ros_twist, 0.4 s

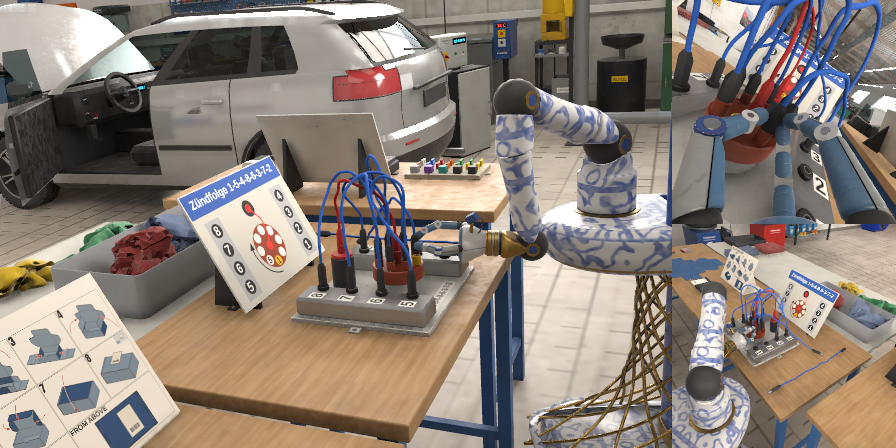R 528 185 941, 99 -8 7, -9 -100 5, 13, tips 0 -29 145, 8 3 148, -7 2 147. Base. Camera 550 1780 1496, 10 -95 -30, -99 -8 -9

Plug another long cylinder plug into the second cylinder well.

twist: {linear: {x: -0.101, y: -0.034, z: 0.105}, angular: {x: -0.36, y: 0.05, z: -0.34}}
gripper: {position: 0.048}
thumb: {thumb_x: 0.000, thumb_y: -0.022, thumb_z: 0.003}
index: {index_x: 0.042, index_y: 0.029, index_z: 0.000}
middle: {middle_x: -0.047, middle_y: 0.029, middle_z: 0.000}
cmd_vel: {linear: {x: 0.000, y: 0.000}, angular: {z: 0.000}}
